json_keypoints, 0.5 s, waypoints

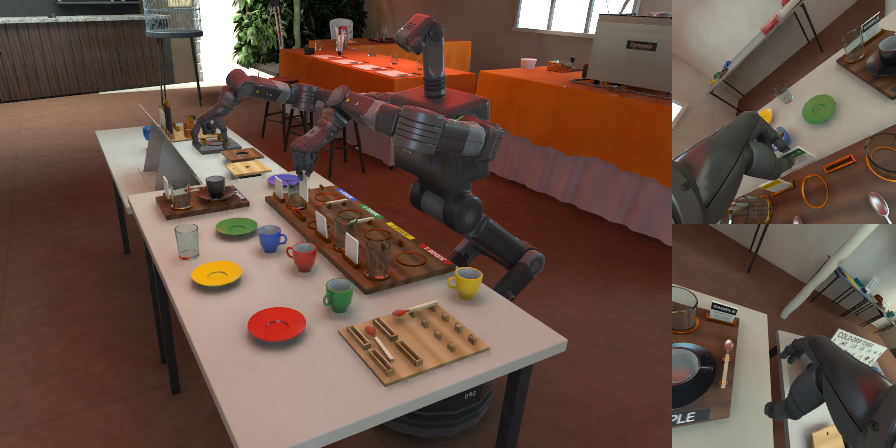R 620 -418 153, 0 0 -100, 88 -48 0, 72, tips 15 3 124, 24 90 125, 6 90 125, -10 40 66, -21 39 59. L 492 26 163, 8 0 -100, -99 -7 -8, 0, tips 15 -37 124, 17 -52 126, 6 -44 66, -10 -41 59, -22 -40 54. Base. Camera 1048 1266 622, -43 -81 -40, -89 46 1
{"right": {"points": [620.3, -418.4, 273.1, 579.5, -395.8, 153.2, 660.3, -440.5, 152.9], "thumb": [15.3, 3.0, 124.5], "index": [23.7, 90.2, 125.4], "middle": [5.9, 90.4, 125.3], "ring": [-10.1, 40.2, 65.9], "little": [-21.4, 38.7, 59.4]}, "left": {"points": [482.6, 25.6, 282.4, 482.1, 25.3, 161.9, 502.0, 26.8, 163.5], "thumb": [15.3, -37.3, 124.5], "index": [16.8, -52.1, 125.8], "middle": [6.1, -44.4, 66.2], "ring": [-10.0, -41.1, 59.3], "little": [-21.6, -40.3, 53.6]}, "base": [0.0, 0.0, 0.000]}

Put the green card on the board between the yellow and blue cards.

{"right": {"points": [620.4, -417.4, 273.1, 579.6, -395.8, 153.2, 660.6, -439.6, 153.1], "thumb": [15.3, 3.1, 124.5], "index": [23.6, 90.4, 125.4], "middle": [5.8, 89.8, 125.3], "ring": [-10.1, 40.9, 66.0], "little": [-20.5, 38.4, 59.0]}, "left": {"points": [475.5, -25.8, 229.5, 475.8, -26.0, 109.1, 495.6, -24.6, 110.8], "thumb": [16.0, -44.4, 122.4], "index": [17.7, -45.8, 123.7], "middle": [6.1, -43.9, 66.8], "ring": [-10.2, -40.7, 59.5], "little": [-20.9, -40.4, 54.1]}, "base": [-0.3, -0.8, 0.000]}
